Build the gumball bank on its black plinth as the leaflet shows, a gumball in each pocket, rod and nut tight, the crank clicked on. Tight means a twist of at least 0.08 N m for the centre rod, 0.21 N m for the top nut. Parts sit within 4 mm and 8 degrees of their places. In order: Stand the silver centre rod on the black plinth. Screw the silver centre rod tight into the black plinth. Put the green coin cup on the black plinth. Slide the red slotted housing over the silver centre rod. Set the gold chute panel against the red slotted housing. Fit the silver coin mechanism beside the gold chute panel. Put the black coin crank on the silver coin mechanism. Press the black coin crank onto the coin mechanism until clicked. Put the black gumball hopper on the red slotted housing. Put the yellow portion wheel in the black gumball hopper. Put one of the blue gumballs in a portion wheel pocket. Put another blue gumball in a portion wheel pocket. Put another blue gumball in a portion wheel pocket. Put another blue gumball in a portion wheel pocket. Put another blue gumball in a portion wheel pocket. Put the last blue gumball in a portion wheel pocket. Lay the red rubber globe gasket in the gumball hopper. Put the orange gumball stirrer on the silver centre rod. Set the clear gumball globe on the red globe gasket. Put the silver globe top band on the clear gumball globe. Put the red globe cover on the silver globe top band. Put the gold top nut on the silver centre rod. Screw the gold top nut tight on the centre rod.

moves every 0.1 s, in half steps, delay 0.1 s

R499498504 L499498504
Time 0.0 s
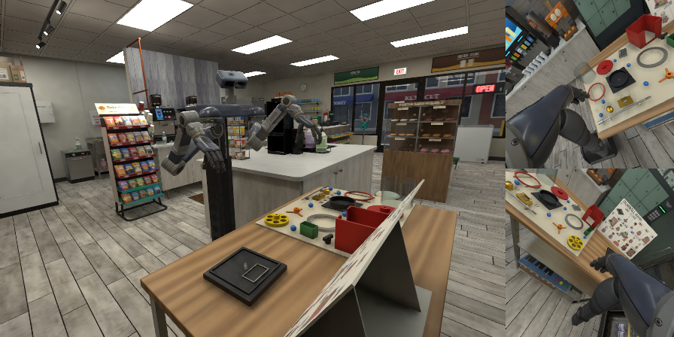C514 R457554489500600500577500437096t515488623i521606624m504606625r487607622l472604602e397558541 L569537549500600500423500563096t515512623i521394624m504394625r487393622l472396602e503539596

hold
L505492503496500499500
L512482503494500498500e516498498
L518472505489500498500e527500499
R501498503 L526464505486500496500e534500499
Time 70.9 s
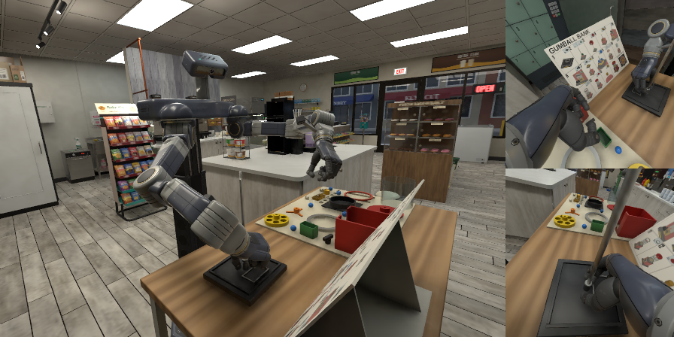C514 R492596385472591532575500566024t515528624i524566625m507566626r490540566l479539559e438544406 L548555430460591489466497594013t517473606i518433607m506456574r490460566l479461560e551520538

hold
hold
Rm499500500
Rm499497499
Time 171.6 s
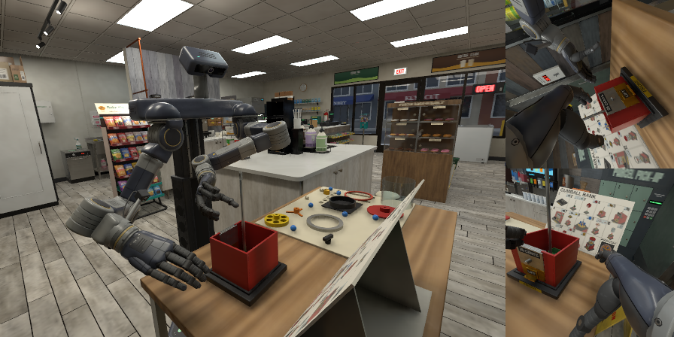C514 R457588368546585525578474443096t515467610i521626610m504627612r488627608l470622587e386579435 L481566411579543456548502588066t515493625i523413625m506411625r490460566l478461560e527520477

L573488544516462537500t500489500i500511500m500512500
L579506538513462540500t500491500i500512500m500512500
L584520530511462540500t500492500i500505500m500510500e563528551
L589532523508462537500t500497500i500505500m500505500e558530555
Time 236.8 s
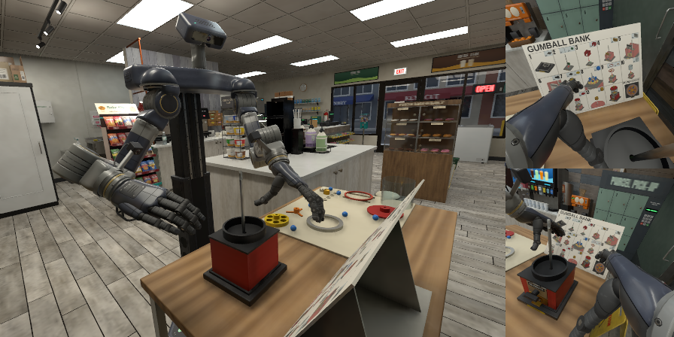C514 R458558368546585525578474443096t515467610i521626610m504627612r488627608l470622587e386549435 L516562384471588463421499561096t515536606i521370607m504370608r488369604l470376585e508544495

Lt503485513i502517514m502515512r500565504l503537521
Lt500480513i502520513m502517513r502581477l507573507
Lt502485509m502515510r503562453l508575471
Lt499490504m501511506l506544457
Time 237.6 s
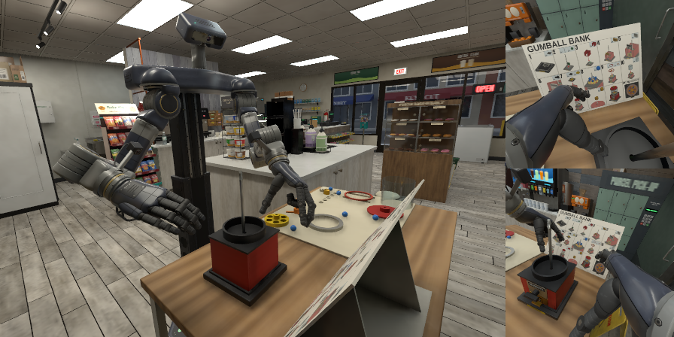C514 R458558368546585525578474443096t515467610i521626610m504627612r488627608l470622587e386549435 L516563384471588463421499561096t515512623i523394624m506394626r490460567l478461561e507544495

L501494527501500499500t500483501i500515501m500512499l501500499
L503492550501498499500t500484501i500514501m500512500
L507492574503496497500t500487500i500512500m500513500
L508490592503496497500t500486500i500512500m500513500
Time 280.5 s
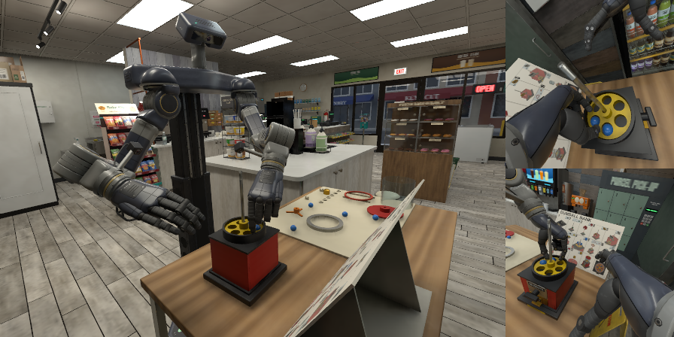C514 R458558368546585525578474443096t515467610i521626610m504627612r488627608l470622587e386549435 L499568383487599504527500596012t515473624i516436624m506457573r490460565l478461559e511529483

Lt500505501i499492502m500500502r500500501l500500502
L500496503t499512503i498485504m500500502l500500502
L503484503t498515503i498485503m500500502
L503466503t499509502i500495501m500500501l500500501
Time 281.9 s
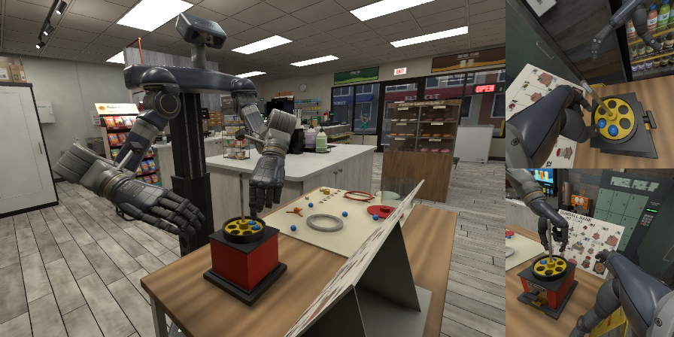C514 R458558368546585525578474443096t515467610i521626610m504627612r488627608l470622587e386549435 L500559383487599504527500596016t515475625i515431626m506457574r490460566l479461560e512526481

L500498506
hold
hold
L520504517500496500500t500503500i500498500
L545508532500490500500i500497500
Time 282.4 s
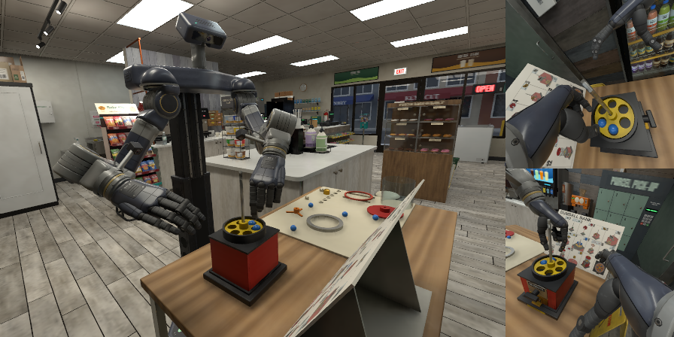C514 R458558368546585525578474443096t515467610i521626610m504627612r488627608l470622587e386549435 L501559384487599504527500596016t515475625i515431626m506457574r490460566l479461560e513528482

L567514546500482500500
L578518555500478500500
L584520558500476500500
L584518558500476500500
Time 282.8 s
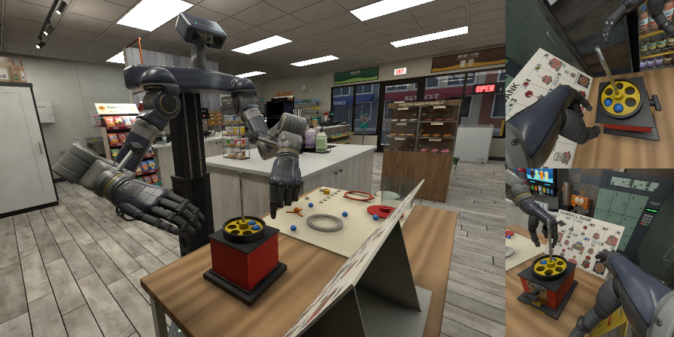C514 R458558368546585525578474443096t515467610i521626610m504627612r488627608l470622587e386549435 L516563394487599502513500599021t515478625i515428626m506457574r490460566l479461560e518538493

L584518558501478499500
L587520558501478499500
L587520558500476500500e520524544
L585520559500476500500
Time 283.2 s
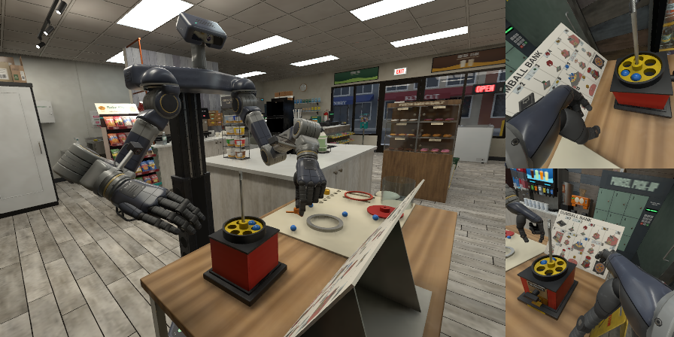C514 R457558368546585525578474443096t515467610i521626610m504627612r488627608l470622587e386549435 L535567406487599499495500600021t515478625i515428626m506457574r490460566l479461560e522545503

L585518559501476499500
L585518559501476499500
L585520557501476499500
L585520557500478497500
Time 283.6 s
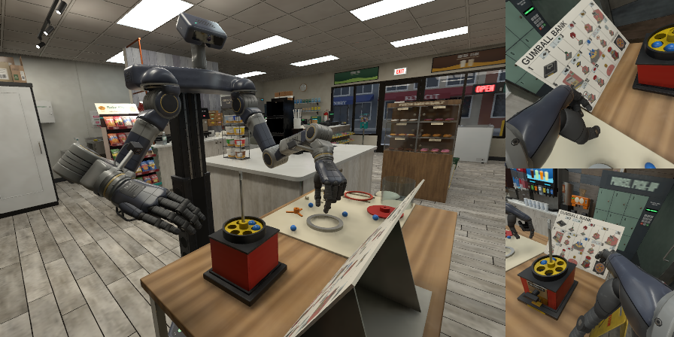C514 R458558368546585525578474443096t515467610i521626610m504627612r488627608l470622587e386549435 L554572419488599497476500597021t515478625i515428626m506457574r490460566l479461560e524549512

L584520558500478497500
L584520558500476500500
L587520558500476500500
L587520558501476499500
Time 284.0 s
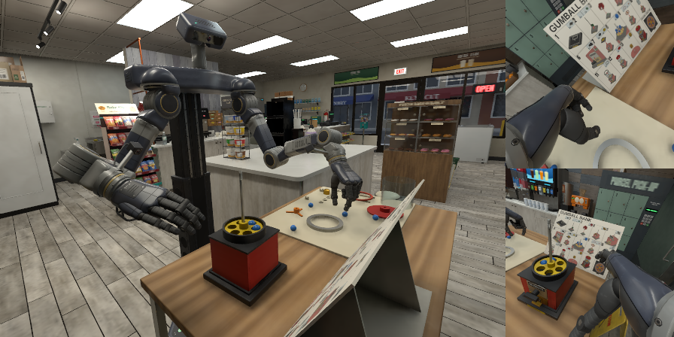C514 R458558368546585525578474443096t515467610i521626610m504627612r488627608l470622587e386549435 L574576431489599495459500591021t515478625i515428626m506457574r490460566l479461560e526550517

L585518559501476499500
L584518558500476497500
L584520558500476497500
L585520557500476500500
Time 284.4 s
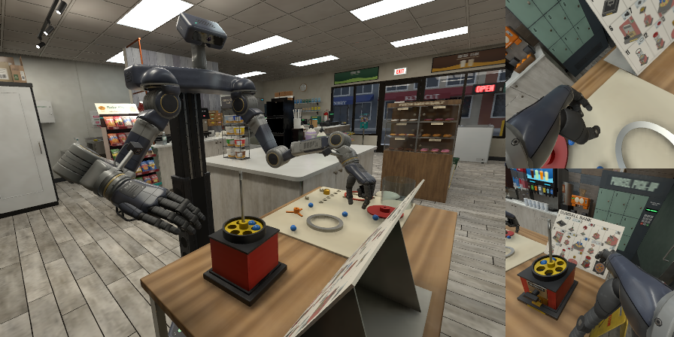C514 R458558368546585525578474443096t515467610i521626610m504627612r488627608l470622587e386549435 L593581443491599494443500582021t515478625i515428626m506457574r490460566l479461560e529549520

L585518557500476500500
L581516555501478499500
L567514546501482499500
L550510535500486497500
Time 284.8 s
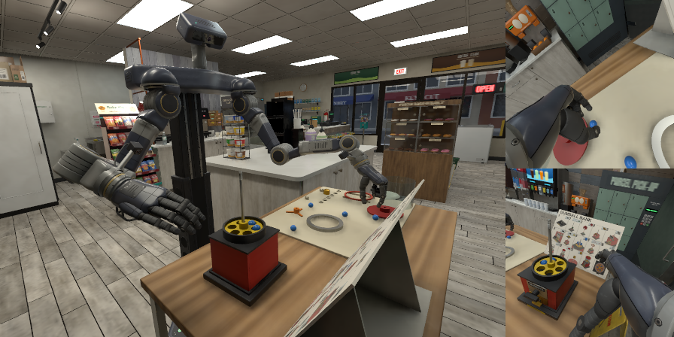C514 R458558368546585525578474443096t515467610i521626610m504627612r488627608l470622587e386549435 L611585455492599493430499571021t515478625i515428626m506457574r490460566l479461560e535546522

L527506522500492497500
hold
L499498501
hold
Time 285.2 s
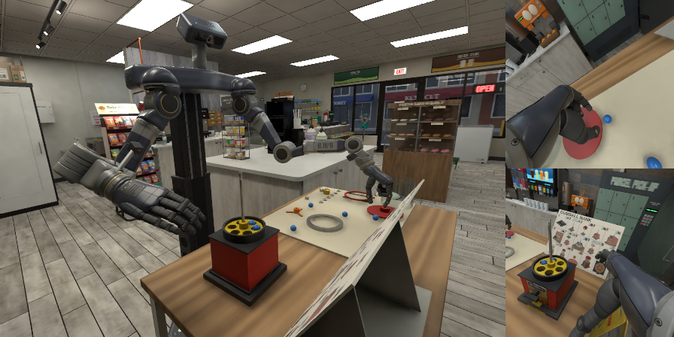C514 R458558368546585525578474443096t515467610i521626610m504627612r488627608l470622587e386549435 L616587459493599493426500568021t515478625i515428626m506457574r490460566l479461560e536545522

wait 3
L499500501
hold
hold
L499498501
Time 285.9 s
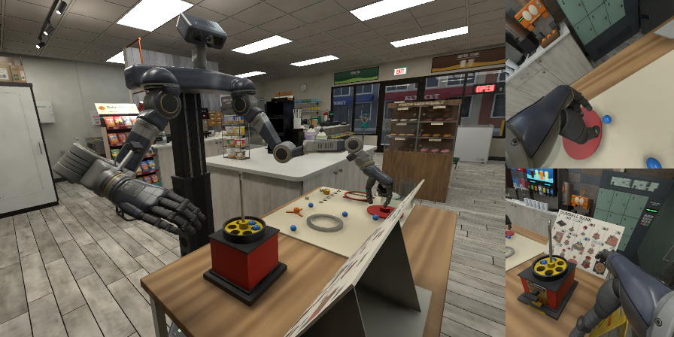C514 R458558368546585525578474443096t515467610i521626610m504627612r488627608l470622587e386549435 L616587458493600493426500568021t515478625i515428626m506457574r490460566l479461560e536545522

hold
L494506500
L487520493499500501500
L486534488
L487542490
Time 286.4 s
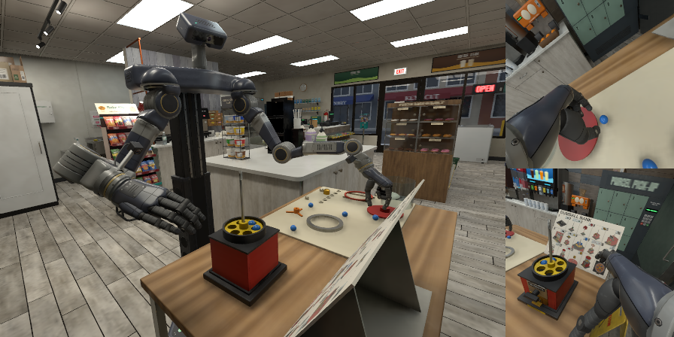C514 R458558368546585525578474443096t515467610i521626610m504627612r488627608l470622587e386549435 L614591457492599492427500568021t515478625i515428626m506457574r490460566l479461560e535546521

L490544493
L494538497
L497526500
hold
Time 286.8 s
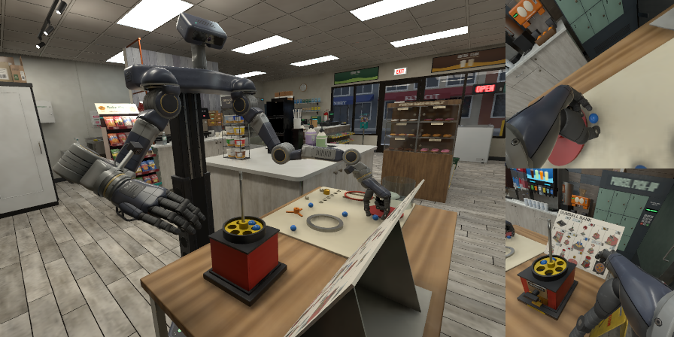C514 R458558368546585525578474443096t515467610i521626610m504627612r488627608l470622587e386549435 L613599455492599492427500568021t515478625i515428626m506457574r490460566l479461560e534546521

hold
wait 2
Lt501494500i500506500
Lt501493500i500507500
Lt500493500i500507500
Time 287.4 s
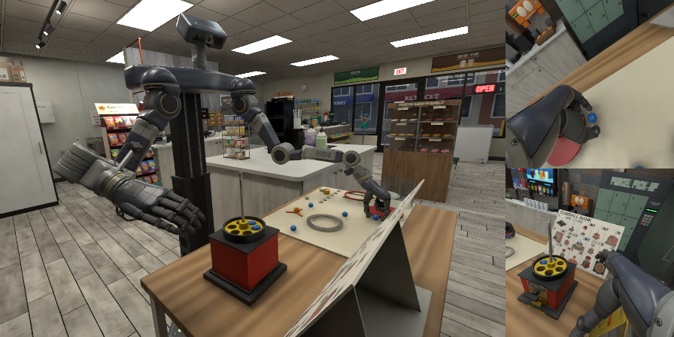C514 R458558368546585525578474443096t515467610i521626610m504627612r488627608l470622587e386549435 L613600455493599492427500568016t515475625i515431626m506457574r490460566l479461560e534546521

Lt500494500i500507500
Lt499495500i500507500
Lt500498499i500504499
L499500504t500493497i501508497m500500498r500500499l500499499
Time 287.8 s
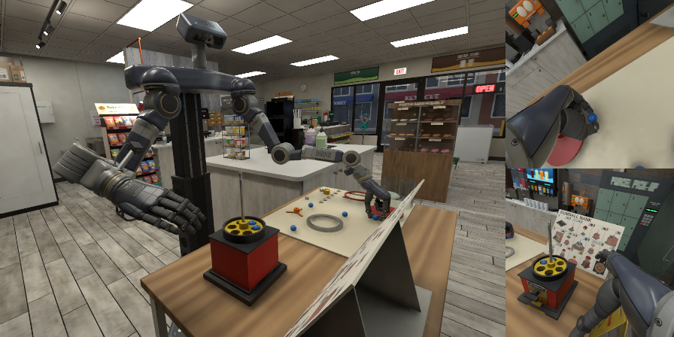C514 R458558368546585525578474443096t515467610i521626610m504627612r488627608l470622587e386549435 L613599455493599492427500568009t515470625i515437627m506457574r490460566l479461560e534546521

Lt501491497i501508497m500500497r500500497l501500497
Lt501490498i501508498m500500497l501500497
Lt501491498m500500497r500500497l501500497
Lm500500497r499500497l500500498
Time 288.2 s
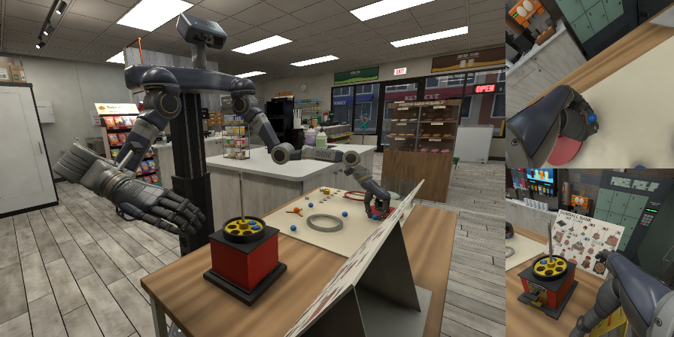C514 R458558368546585525578474443096t515467610i521626610m504627612r488627608l470622587e386549435 L613600455493599492427500568008t515470624i515437626m507456572r491460563l479461557e534547521

Lm500500497l500500498
Lm500500497r500500497l500500498
L499494501
L499476501m500500497r500499498l500499498
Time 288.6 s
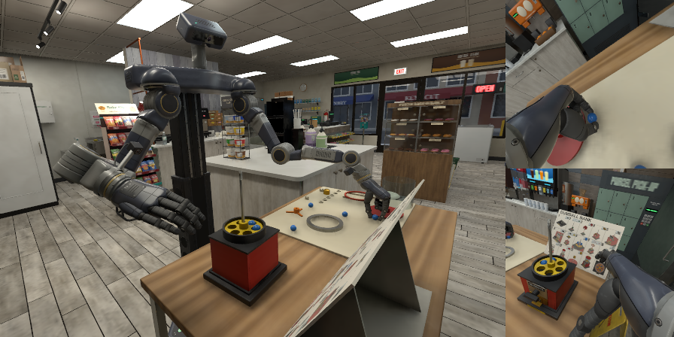C514 R458558368546585525578474443096t515467610i521626610m504627612r488627608l470622587e386549435 L613600455492599492427500568008t515470624i515437626m507456568r490460560l479461554e534547521

L493458498500498500500
L472456488499494501500
L447464476497488503500m500499499r500499499l500499499
L426468469497484503500
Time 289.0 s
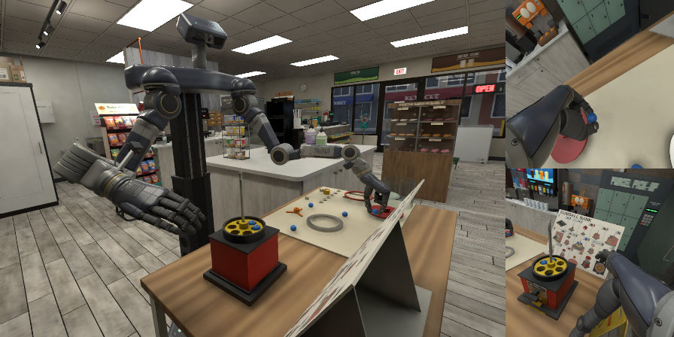C514 R458558368546585525578474443096t515467610i521626610m504627612r488627608l470622587e386549435 L609592453492599491424500565008t515470624i515437626m507456565r490459558l478460553e530549521

L412470460497482503500
L406472457497480503500
L406474457497478503500
L406474457497478503500
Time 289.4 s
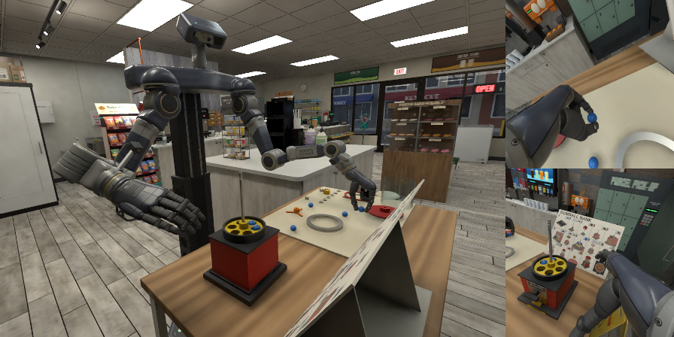C514 R458558368546585525578474443096t515467610i521626610m504627612r488627608l470622587e386549435 L590585444493599488415500553009t515470624i515437626m507455565r490458557l478459552e519555520

L406474457496480504500
L406472457496480504500
L406474457497478503500
L406472457496478501500
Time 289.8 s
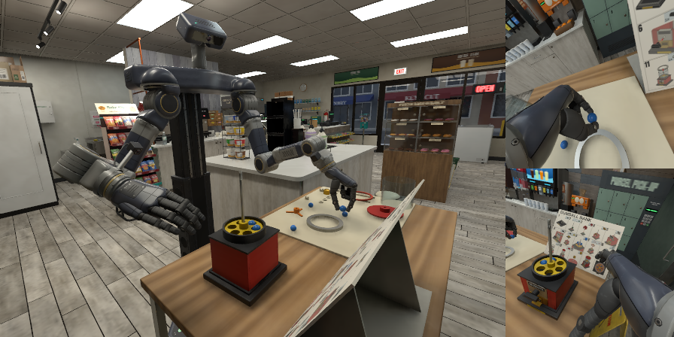C514 R458558368546585525578474443096t515467610i521626610m504627612r488627608l470622587e386549435 L569579433493598483408500539009t515470624i515437626m507455565r490458557l478459552e512556517

L406472457496480501500
L406472457494480503500
L406472457494478503500e488486462
L407474459497478503500
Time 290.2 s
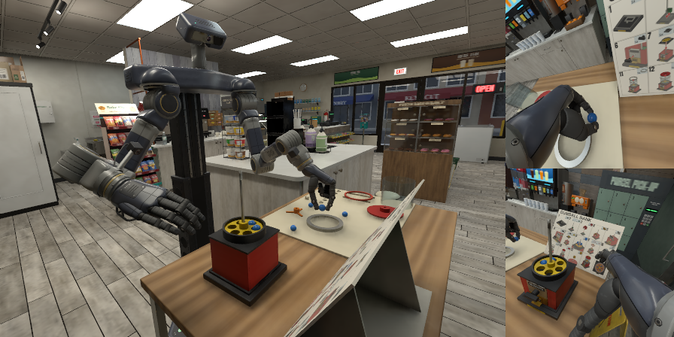C514 R458558368546585525578474443096t515467610i521626610m504627612r488627608l470622587e386549435 L548573423495598478403500523009t515470624i515437626m507455565r490458557l478459552e508555510

L407472459497480503500
L405472459496480501500
L405472459496478501500
L405472459496478501500
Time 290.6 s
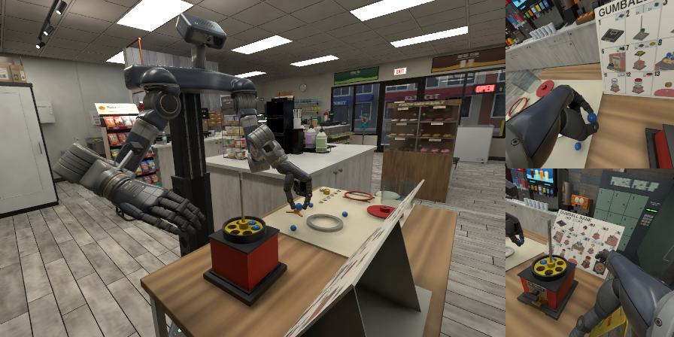C514 R458558368546585525578474443096t515467610i521626610m504627612r488627608l470622587e386549435 L527568413498597475400500507009t515470624i515437626m507455565r490458557l478459552e502549499

L406472457494480500500
L406472457494480500500
L407472459497480500500
L414474463497482500500
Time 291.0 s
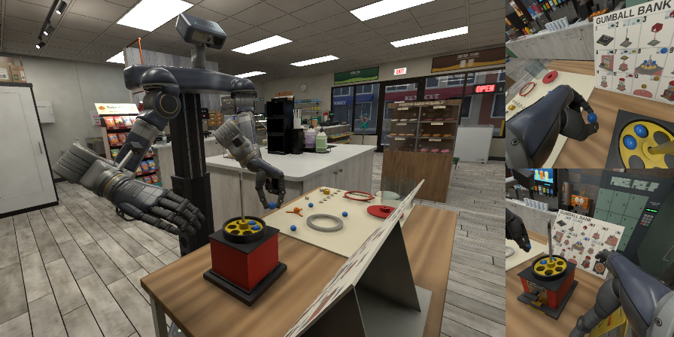C514 R458558368546585525578474443096t515467610i521626610m504627612r488627608l470622587e386549435 L506562402503596472400500490009t515470624i515437626m507455565r490458557l478459552e491538486

L423478469496484501500
L441490476496488501500
L461504485497492500500
L477520494500494500500
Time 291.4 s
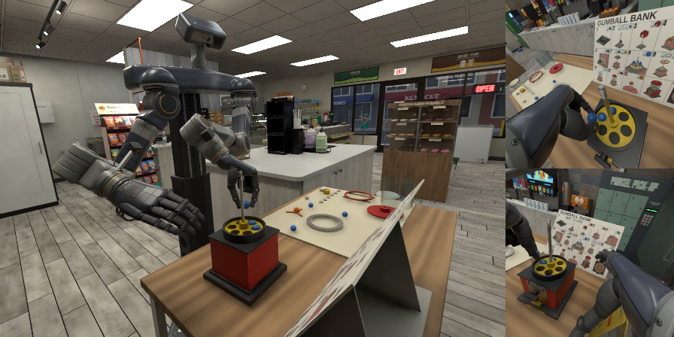C514 R457558368546585525578474443096t515467610i521626610m504627612r488627608l470622587e386549435 L491559395507595470402500479009t515470624i515437626m507455565r490458557l478459552e481527479

L489532497
L494536500499500501500
L500536503
L501522504
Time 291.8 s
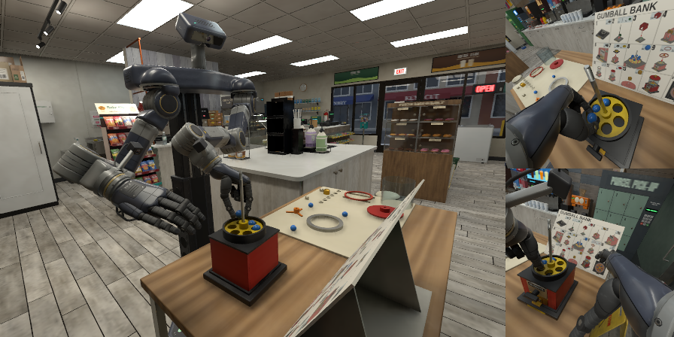C514 R458558368546585525578474443096t515467610i521626610m504627612r488627608l470622587e386549435 L488566394507595470403500477009t515470624i515437626m507455565r490458557l478459552e480526479

hold
hold
hold
Lt501496499i501505499
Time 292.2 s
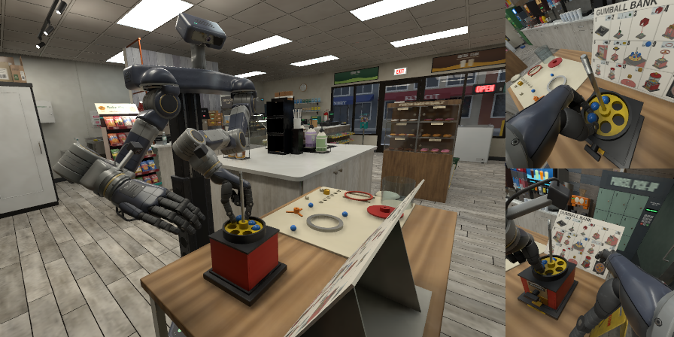C514 R458558368546585525578474443096t515467610i521626610m504627612r488627608l470622587e386549435 L489567394507595469403500477009t515470624i515437626m507455565r490458557l478459552e480526479

L500502506500500500500t501500500i500501500
Lt500501500i500498500
Lt499502500i499497500
Lt499503500i499495500
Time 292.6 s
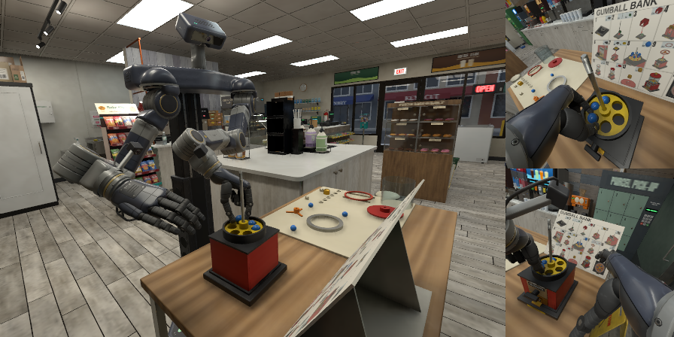C514 R458558368546585525578474443096t515467610i521626610m504627612r488627608l470622587e386549435 L488567394507595469403500477011t516471625i515437626m507455565r490458557l478459552e480527479

L501502504t499505500i499493500m500500502r500500502l500500502
Lt500505500i500494500r500502503
Lt500505500i500495500m500502505r500501506l501502505
Lt499504500m500502505
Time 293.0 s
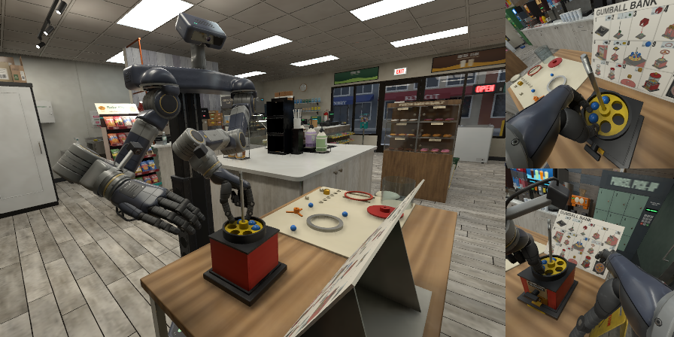C514 R458558368546585525578474443096t515467610i521626610m504627612r488627608l470622587e386549435 L489567394507595469403500477016t515475624i515432625m507455567r490459560l478459554e480526479

Lm499500502r500500504l500500503
L498494507t499503500i500498500m499500502l500500502
L498478513t500498500i500502500m500499504r500500502l500500502
L498464516t500491498i501509498m500500502r500500499l501500500
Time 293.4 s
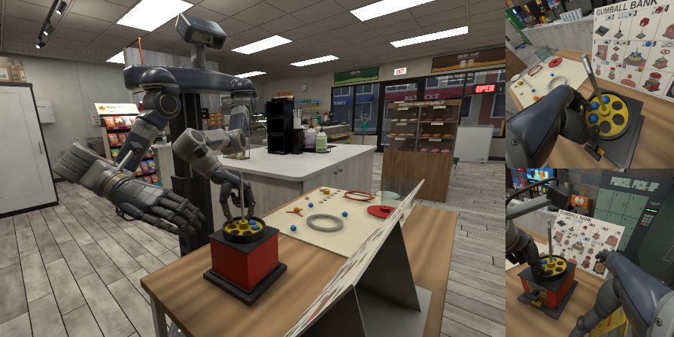C514 R458558368546585525578474443096t515467610i521626610m504627612r488627608l470622587e386549435 L488567394507595470403500477019t515477624i515429625m506457571r490460565l478461558e480527479

L498460516t501484496i502515496m500500498r500500497l500500498
L498468513t501483495i502516495l501500497
Lt500507502i499493502m500500502r500500502l500500502
L501496504m500500502r500500502l500500502
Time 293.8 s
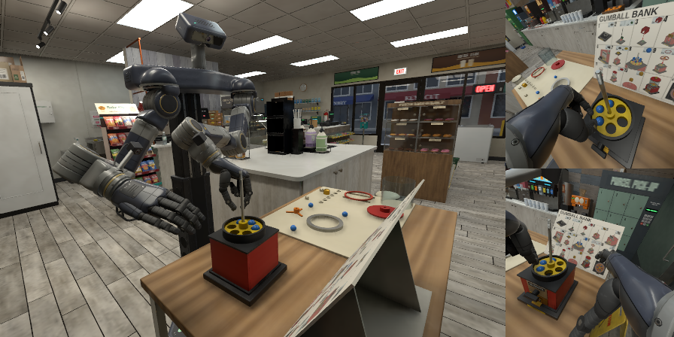C514 R458558368546585525578474443096t515467610i521626610m504627612r488627608l470622587e386549435 L488559397507595469403500477000t516461620i517445621m506457570r490460563l479461556e480528479

Lm500500502r500500502
Lm500500502r500500501l500500501
hold
hold
L500498506
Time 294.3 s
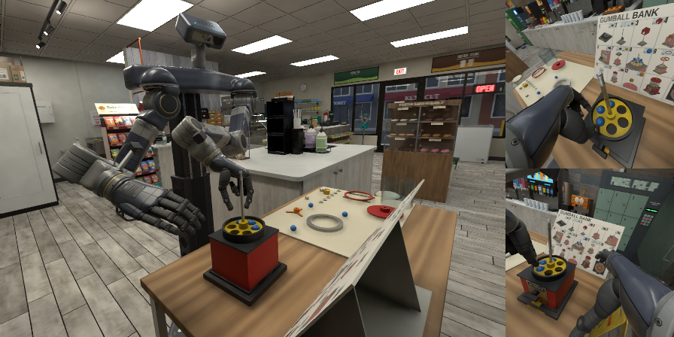C514 R458558368546585525578474443096t515467610i521626610m504627612r488627608l470622587e386549435 L488559397507595470403500477016t515475624i515432625m506457574r490460566l479461559e480528479

hold
L501498504
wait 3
Rt500502502i499497503m500492503r500498501
Rt501507507i497491508m500466505r499476508l501493507
